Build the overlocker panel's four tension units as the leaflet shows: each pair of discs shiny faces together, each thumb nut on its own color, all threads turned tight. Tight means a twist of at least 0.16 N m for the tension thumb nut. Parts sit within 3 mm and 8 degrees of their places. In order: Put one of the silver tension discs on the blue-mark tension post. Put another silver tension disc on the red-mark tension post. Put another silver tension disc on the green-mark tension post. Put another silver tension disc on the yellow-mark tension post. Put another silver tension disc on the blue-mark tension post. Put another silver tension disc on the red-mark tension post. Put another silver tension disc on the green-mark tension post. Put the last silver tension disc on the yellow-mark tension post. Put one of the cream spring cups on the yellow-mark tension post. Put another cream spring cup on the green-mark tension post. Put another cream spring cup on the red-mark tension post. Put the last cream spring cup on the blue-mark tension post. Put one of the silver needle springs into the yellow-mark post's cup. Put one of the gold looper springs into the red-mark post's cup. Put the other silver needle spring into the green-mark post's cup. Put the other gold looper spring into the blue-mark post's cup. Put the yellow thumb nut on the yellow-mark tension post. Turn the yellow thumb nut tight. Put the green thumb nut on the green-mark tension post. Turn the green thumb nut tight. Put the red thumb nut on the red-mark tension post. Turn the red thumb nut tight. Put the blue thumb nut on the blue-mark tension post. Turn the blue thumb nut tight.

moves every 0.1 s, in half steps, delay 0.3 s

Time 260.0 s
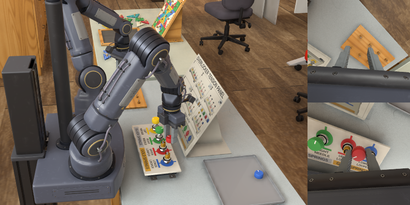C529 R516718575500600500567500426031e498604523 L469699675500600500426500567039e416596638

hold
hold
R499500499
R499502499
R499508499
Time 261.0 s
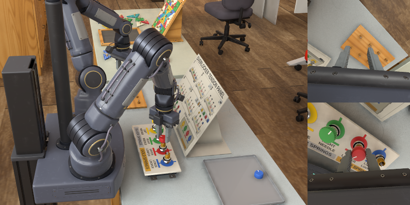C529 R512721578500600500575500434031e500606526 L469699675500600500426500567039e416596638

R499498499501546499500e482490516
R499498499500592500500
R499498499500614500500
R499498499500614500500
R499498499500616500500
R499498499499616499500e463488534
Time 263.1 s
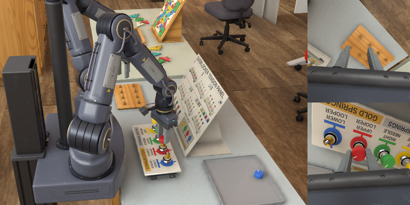C529 R512721578500600500472500596031e469601556 L469699675500600500426500567039e416596638

R499498499500618500500
R499498499500616500500
R499498499500616500500
R499498499500616500500e460532545
R499498499500618500500
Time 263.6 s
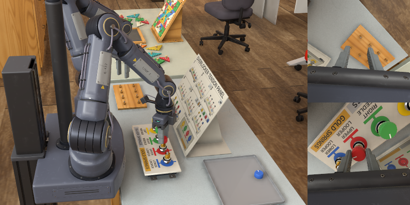C529 R512721578500600500561500579031e459606566 L469699675500600500426500567039e416596638

R499498499500616500500
R499498499500618500500
R499498499500618500500e466542539
R499498499500610500510
R499498499500570500508
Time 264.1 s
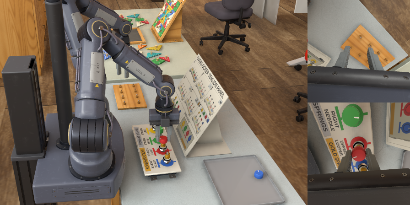C529 R512721578500600500597500477031e451615577 L469699675500600500426500567039e416596638

R499498499500530500500
hold
hold
hold
hold
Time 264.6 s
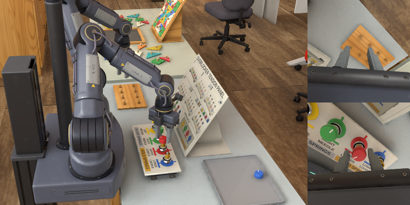C529 R512721578500600500580500440039e447621582 L468699675500600500426500567039e416596638

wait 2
R498498496500454500500
R498498496500408500500e519470474
R499500499500384500500
R499500499500384500500
R500498500500384500500
R500498497500382500500e534466461
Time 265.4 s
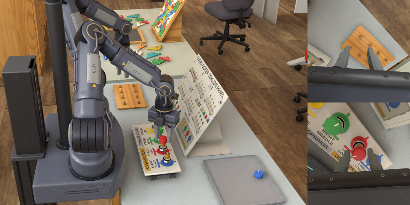C529 R512721578500600500599500487039e450615577 L468699675500600500426500567039e416596638

R500498497500382500500
R499500499500384500500
R499500499501386501500
R500498497501386501500e537478461
R500498497500384500500
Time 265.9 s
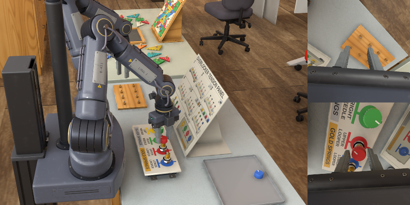C529 R512721578500600500561500579039e459606566 L468699675500600500426500567039e416596638

R499500499500382500500
R499500499500384500500
R500498497500382500500
R497498497500384500500
R499498499500384500500e533494465
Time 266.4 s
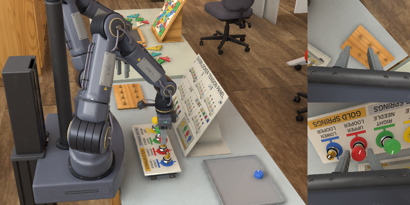C529 R512721578500600500474500596039e469601556 L468699675500600500426500567039e416596638

R499500499500382500500
R500500497500382500500
R500498497501382501500
R498498496500384500500e533500465
R499498499500384500500
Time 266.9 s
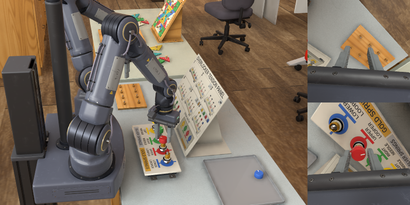C529 R512721578500600499404500527039e479600546 L468699675500600500426500567039e416596638

R497500497500382500500
R499500499500382500500e532506469
R498500496500384500500
R499498499500384500500
R499498499501384501500
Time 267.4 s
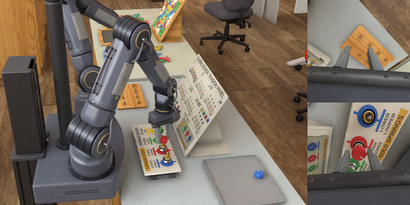C529 R512721578500600499436500424039e487601538 L469699675500600500426500567039e416596638

R499498499501382501500e532510472
R500500497500382500500
R499500499501382499500
R497500497500392500500
R497498497500428500500
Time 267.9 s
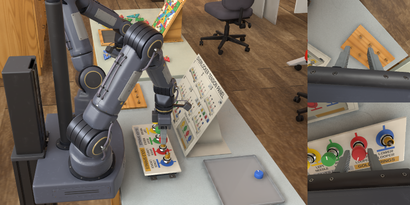C529 R513721578500600500523500403039e496603530 L469699675500600500426500567039e416596638

hold
hold
R499500499500500500482
hold
hold
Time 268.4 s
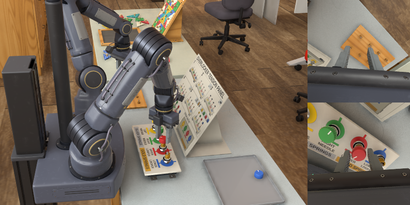C529 R512721578500600500576500435039e500605526 L469699675500600500426500567039e416596638

hold
hold
hold
hold
hold
hold
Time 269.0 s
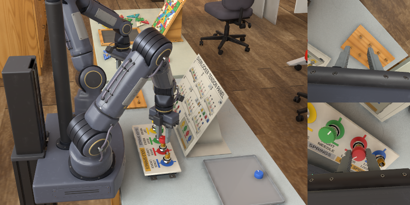C529 R513721578500600500576499435031e500605526 L469699675500600500426500567039e416596638

R497498497501546501500
R497498497501592501500e472486523
R497498497500614500500
R497498497500616500500
R497498497500616500500
R497498497500618500500
R497498497500618500500
